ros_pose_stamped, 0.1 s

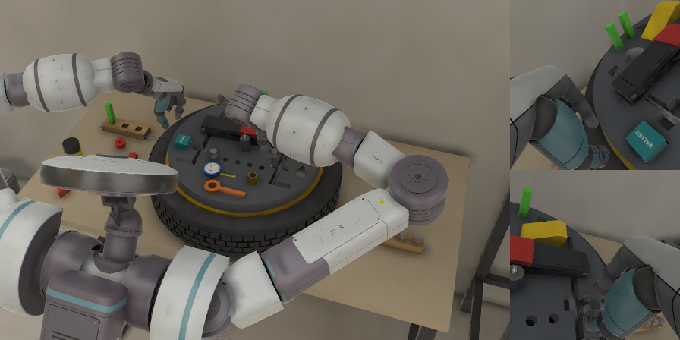R 675 -168 243, -1 0 -100, 87 -50 0, 4, tips 21 40 153, 25 73 155, 9 56 78. L 740 170 212, 0 -1 -100, -96 27 0, 16, tips 21 -32 153, 23 -84 155, 9 -54 93. Base. Camera -501 -511 1359, 68 23 -70, 32 -95 0
right_pose: {position: {x: 0.6749, y: -0.1680, z: 0.2433}, orientation: {x: 0.865, y: 0.501, z: -0.004, w: 0.000}}
right_gripper: {position: 0.0042}
right_thumb: {thumb_x: 0.0213, thumb_y: 0.0401, thumb_z: 0.1526}
right_index: {index_x: 0.0246, index_y: 0.0732, index_z: 0.1547}
right_middle: {middle_x: 0.0089, middle_y: 0.0562, middle_z: 0.0784}
left_pose: {position: {x: 0.7401, y: 0.1700, z: 0.2121}, orientation: {x: 0.604, y: -0.797, z: 0.002, w: 0.002}}
left_gripper: {position: 0.0162}
left_thumb: {thumb_x: 0.0214, thumb_y: -0.0324, thumb_z: 0.1528}
left_index: {index_x: 0.0229, index_y: -0.0839, index_z: 0.1546}
left_middle: {middle_x: 0.0088, middle_y: -0.0541, middle_z: 0.0928}
base: {forward: 0.0000, left: 0.0000, turn_left: 0.000}

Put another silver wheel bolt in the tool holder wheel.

right_pose: {position: {x: 0.6763, y: -0.1126, z: 0.2493}, orientation: {x: 0.865, y: 0.501, z: -0.004, w: 0.000}}
right_gripper: {position: 0.0002}
right_thumb: {thumb_x: 0.0231, thumb_y: 0.0555, thumb_z: 0.1482}
right_index: {index_x: 0.0268, index_y: 0.0577, index_z: 0.1494}
right_middle: {middle_x: 0.0089, middle_y: 0.0563, middle_z: 0.0784}
left_pose: {position: {x: 0.7602, y: 0.2192, z: 0.2051}, orientation: {x: 0.618, y: -0.786, z: 0.002, w: 0.002}}
left_gripper: {position: 0.0166}
left_thumb: {thumb_x: 0.0215, thumb_y: -0.0322, thumb_z: 0.1529}
left_index: {index_x: 0.0228, index_y: -0.0834, index_z: 0.1546}
left_middle: {middle_x: 0.0088, middle_y: -0.0540, middle_z: 0.0926}
base: {forward: -0.0001, left: 0.0001, turn_left: 0.000}
